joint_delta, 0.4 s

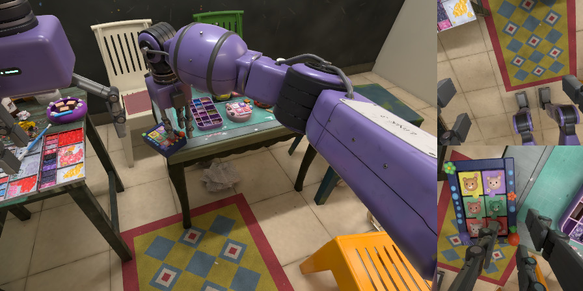R joints 117 43 -58 58 -109 95 25, 813 -87 55, 0 -4 -100, 23 -97 4, 32. L joints 139 72 -71 112 105 -98 73, 597 94 251, 0 0 -100, 0 -100 0, 128. Torso joints 89. Camera 289 -27 494, 67 -24 -70, -33 -94 0

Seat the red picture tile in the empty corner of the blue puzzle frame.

R493513501516501501502500 L500500500499500500500500
